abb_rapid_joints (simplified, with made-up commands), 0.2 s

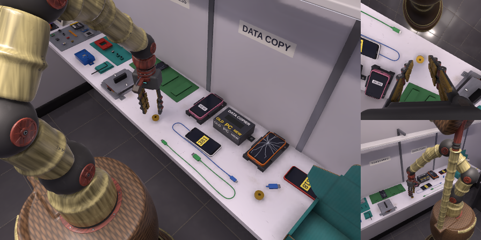R joints -23 -13 52 102 0 40 -5, 412 166 971, -1 0 -100, -47 88 1, 46. Torso joints 247. Camera 9 -447 1723, 43 49 -75, 71 -70 -5
MoveAbsJ [-23.3,-13.3,52.3,101.7,0.4,39.9,-5.2], v10, fine, tool0;
g_MoveTo 46.2;
Set_torso [246.5];

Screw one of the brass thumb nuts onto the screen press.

MoveAbsJ [-23.5,-13.1,52.7,101.8,0.0,39.0,-4.7], v40, fine, tool0;
